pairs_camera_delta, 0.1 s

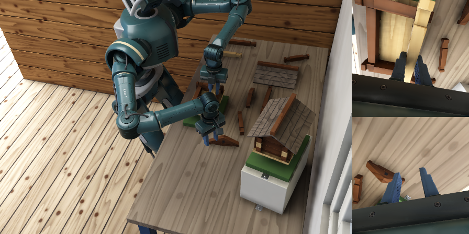R 142 92 1636, 9 70 71, -83 45 -34, 36. L 170 -115 1797, 8 70 71, 94 18 -28, 17. Base. Camera 1359, -8 -70 -71

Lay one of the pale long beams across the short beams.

R: position x=+0 y=+0 z=+0 | L: position x=+2 y=+1 z=+3 rotation rx=+0.0 ry=+0.1 rz=+0.1 grip=-17 | base forward=+0 left=+0 turn_left=+0.0
